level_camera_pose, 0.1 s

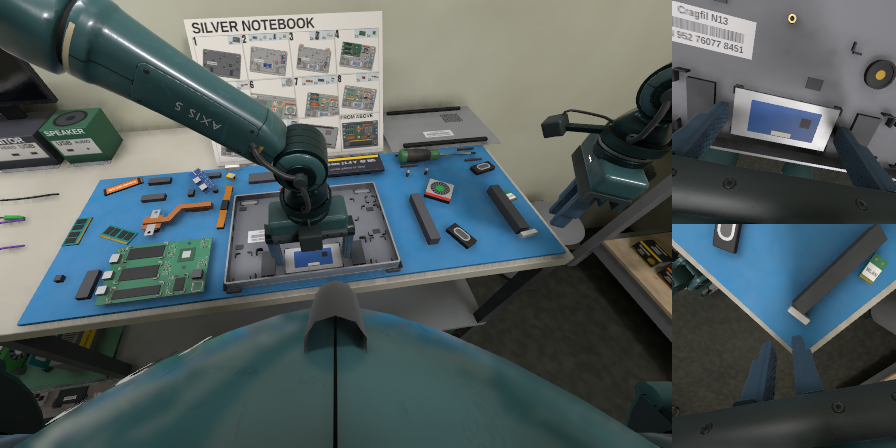R 371 343 293, 0 100 0, 39 0 92, 17. L -41 409 258, 0 100 0, 99 0 14, 107. Base. Head 0 52. Camera 442, 0 78 62, 100 0 0
R593586323500600500539500592017 L490602314500600500599500514107 B500500500 E500500

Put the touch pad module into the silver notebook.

L490603314
